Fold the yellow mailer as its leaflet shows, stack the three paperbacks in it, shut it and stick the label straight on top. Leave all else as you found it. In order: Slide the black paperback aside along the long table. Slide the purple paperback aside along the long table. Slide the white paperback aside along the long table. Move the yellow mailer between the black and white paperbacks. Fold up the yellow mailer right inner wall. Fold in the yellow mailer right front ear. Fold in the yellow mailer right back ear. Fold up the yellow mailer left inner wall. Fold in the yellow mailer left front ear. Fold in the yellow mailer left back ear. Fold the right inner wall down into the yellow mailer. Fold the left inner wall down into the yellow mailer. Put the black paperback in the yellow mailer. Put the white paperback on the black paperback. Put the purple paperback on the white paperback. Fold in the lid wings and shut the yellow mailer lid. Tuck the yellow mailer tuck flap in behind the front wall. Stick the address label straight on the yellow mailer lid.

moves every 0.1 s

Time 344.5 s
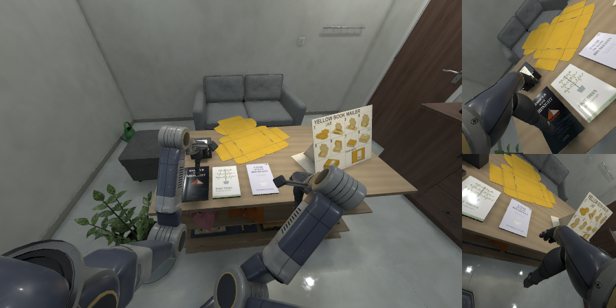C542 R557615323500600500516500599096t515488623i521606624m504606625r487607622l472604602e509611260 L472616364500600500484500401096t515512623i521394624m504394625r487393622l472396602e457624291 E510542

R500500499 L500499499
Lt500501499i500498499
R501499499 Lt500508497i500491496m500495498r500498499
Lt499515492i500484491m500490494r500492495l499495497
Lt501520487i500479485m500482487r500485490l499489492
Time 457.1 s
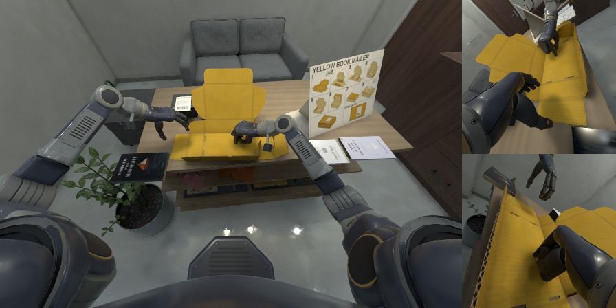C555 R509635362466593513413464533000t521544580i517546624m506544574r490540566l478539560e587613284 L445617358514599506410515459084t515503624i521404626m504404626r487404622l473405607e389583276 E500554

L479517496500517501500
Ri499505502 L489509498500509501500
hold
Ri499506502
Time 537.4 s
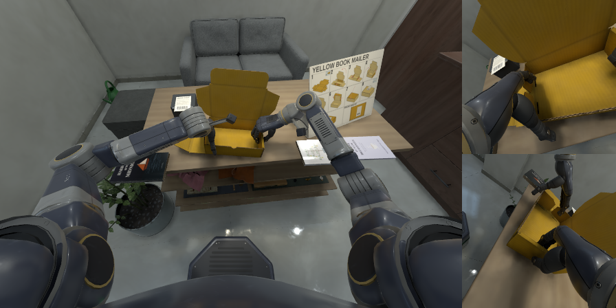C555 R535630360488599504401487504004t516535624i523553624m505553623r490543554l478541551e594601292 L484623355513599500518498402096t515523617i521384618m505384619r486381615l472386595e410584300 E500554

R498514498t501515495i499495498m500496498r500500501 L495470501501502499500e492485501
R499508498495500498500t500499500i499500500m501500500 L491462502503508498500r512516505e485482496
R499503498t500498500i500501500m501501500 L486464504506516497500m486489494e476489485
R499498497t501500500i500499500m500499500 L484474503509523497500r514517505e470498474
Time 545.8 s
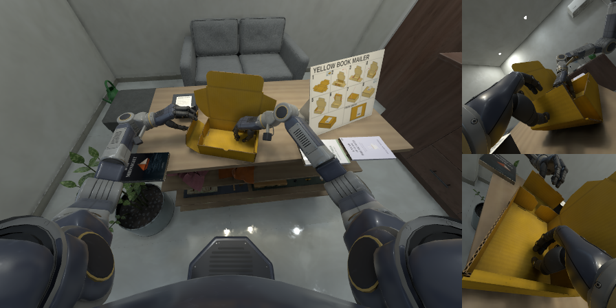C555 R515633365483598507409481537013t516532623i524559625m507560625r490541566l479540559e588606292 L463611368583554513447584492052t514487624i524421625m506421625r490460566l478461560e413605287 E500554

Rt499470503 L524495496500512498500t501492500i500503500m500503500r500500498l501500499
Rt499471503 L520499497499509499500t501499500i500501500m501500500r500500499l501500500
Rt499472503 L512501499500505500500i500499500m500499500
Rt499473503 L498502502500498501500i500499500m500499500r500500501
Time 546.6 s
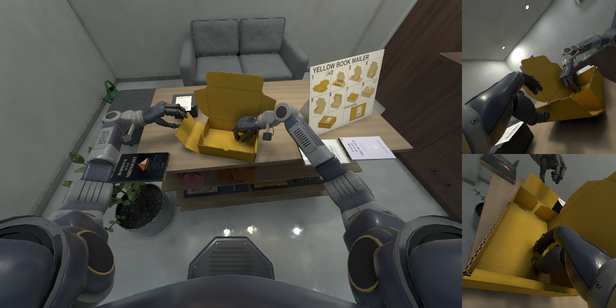C555 R515633365483598507409482537011t516534624i524560625m507560625r490541566l479540559e588606292 L451611371578559522443581484049t515486625i524422625m506422625r490460566l479461560e408603284 E500554

L458520510498488506500e489496493
Rt497475503 L473527507498492504500e497498498
Rt497476504 L488517504499496502500
hold
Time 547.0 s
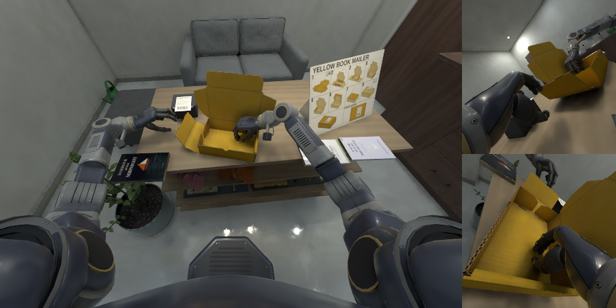C555 R515634365483598507409482537011t516534624i524560625m507560625r490541566l479540559e588606292 L437619374571564531442577474047t515484624i524422625m506422625r490460566l479461560e406602283 E500554

L501500500
Rt497476503
Rt497476502 L504506497
L512522485500502501500
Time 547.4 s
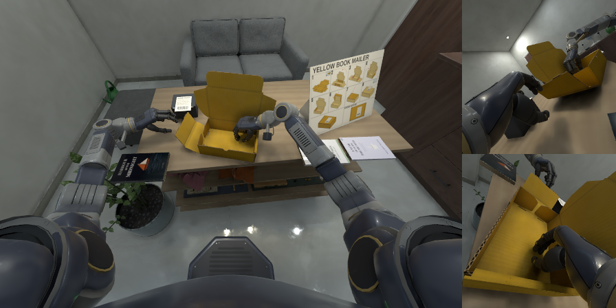C555 R515633365483598507409482537010t516534624i524559625m507560625r490541566l479540559e588606292 L438621372570564530441577475047t515484624i524422625m506422625r490460566l479461560e406602282 E500554

Rt496477502 L521527478500505500500
L529501486501511497500
Rt496478503 L534477496501518495500
L535474501501522497500
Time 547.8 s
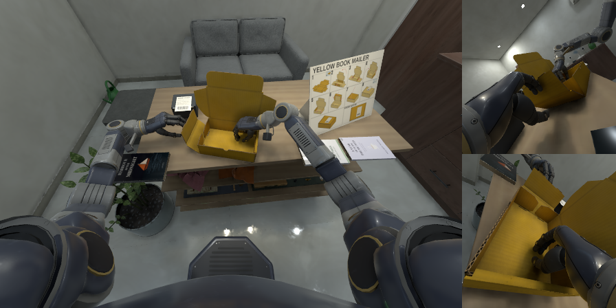C555 R515634365483598507409482537011t516534624i524559625m507560625r490541566l479540559e588606292 L452620366578561516441580488047t515484624i523423625m506422625r490460566l479461560e409605284 E500554

L535482502500522500500
Rt496479503 L537489500499520502500
L538495499500517505500e519479529
L535501498501513510500
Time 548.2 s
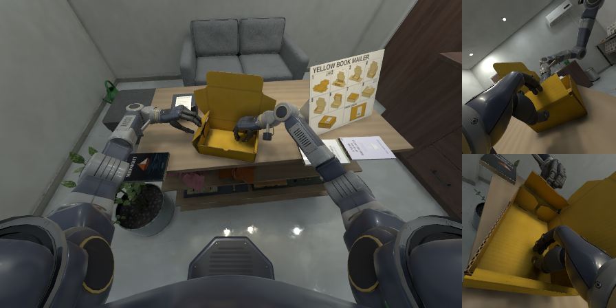C555 R515633365483598507409482537010t516535624i524559625m507560625r490541566l479540559e588606292 L467616365576565493435576506047t515484624i523423625m506422625r490460566l479461560e417594299 E500554

Rt496479503 L528504498501509513500
L518506499501504514500
Rt495479503 L510506499502501515500
L505507500503500516500
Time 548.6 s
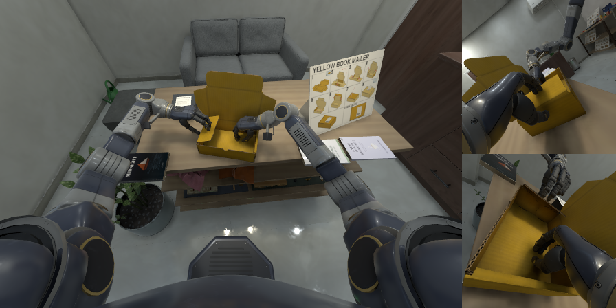C555 R515633365483598507409482537010t516535624i524560625m507560625r490541566l479540559e588606292 L474618364559580491421560512048t515484624i524422625m506421625r490460566l479461560e418591301 E500554

Rt495480503 L503507500502500516500
L503508500502499514500
L504509500502500512500
L503509501502500511500m500503500e496493501
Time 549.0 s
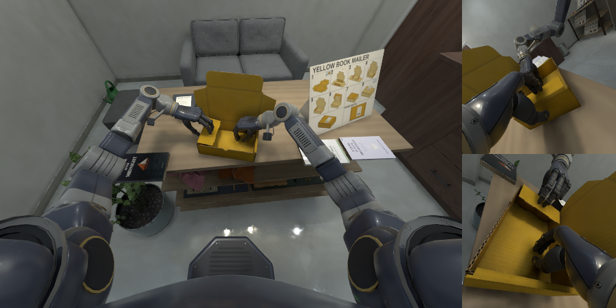C555 R515633365483598507409482537010t515535624i524560625m507560625r490541566l479540559e588606292 L474622364541591494410542514048t515484624i524422625m506422625r490460566l479461560e416590301 E500554

L502508501501500510500t500499500m500501500
L502507501501500507500t500492499i500504500m500503500r500500499l500500499
L503507501501501504500r500500497l500500498
L503506501500501503500i500503500
